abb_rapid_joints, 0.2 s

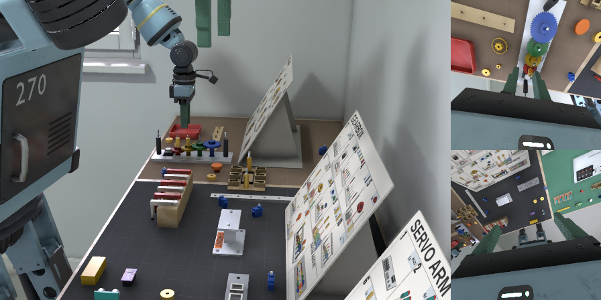R joints 115 14 -69 85 -78 114 -104, 430 -43 479, 0 0 -100, 0 -100 0, 110. L joints 48 113 -85 111 94 -42 6, 163 609 114, -1 0 -100, 14 -99 0, 29. Torso joints 503. Base. Camera 650 -871 600, -22 91 -35, 97 24 0
T_ROB_R: MoveAbsJ [114.6,13.8,-69.3,84.9,-77.8,114.5,-103.9], vmax, fine, tool0;
T_ROB_R: g_MoveTo 110.0;
T_ROB_L: MoveAbsJ [48.0,112.7,-84.6,111.0,93.9,-42.5,5.7], vmax, fine, tool0;
T_ROB_L: g_MoveTo 28.7;
Set_torso [503.4];
Set_base [0.0,0.0,0.0];

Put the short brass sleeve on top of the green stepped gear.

T_ROB_R: MoveAbsJ [114.6,13.9,-69.3,85.0,-77.8,114.5,-103.8], vmax, fine, tool0;
T_ROB_L: MoveAbsJ [49.2,114.6,-89.4,105.5,101.5,-39.9,-6.2], vmax, fine, tool0;
